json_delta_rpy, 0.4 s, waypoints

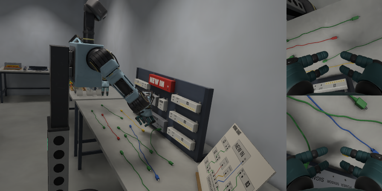R 443 -43 69, 4 2 -100, -45 89 0, 24, tips 19 -20 109, 19 20 109, -19 20 109, -19 -20 109. L 281 408 172, 3 -1 -100, 29 96 0, 23, tips 19 20 109, 19 -20 109, -19 -20 109, -19 20 109. Base. Camera -184 -1214 589, 44 87 -22, 90 -43 9

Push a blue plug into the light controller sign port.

{"right": {"position": {"x": -26.8, "y": 61.3, "z": -13.5}, "rotation": {"roll": -0.1, "pitch": 0.5, "yaw": 29.4}, "thumb": {"thumb_x": 0.0, "thumb_y": -0.1, "thumb_z": 0.4}, "index": {"index_x": 0.0, "index_y": 0.2, "index_z": -0.1}, "middle": {"middle_x": 0.0, "middle_y": 0.4, "middle_z": -0.1}, "ring": {"ring_x": 0.0, "ring_y": -0.4, "ring_z": -0.1}}, "left": {"position": {"x": 0.1, "y": -0.1, "z": 0.0}, "thumb": {"thumb_x": 0.0, "thumb_y": 0.4, "thumb_z": 0.1}, "index": {"index_x": 0.0, "index_y": -0.3, "index_z": 0.1}, "middle": {"middle_x": 0.0, "middle_y": -0.3, "middle_z": 0.1}, "ring": {"ring_x": 0.0, "ring_y": 0.3, "ring_z": 0.1}}, "base": {"forward": 0.2, "left": 0.0, "turn_left": 0.0}}
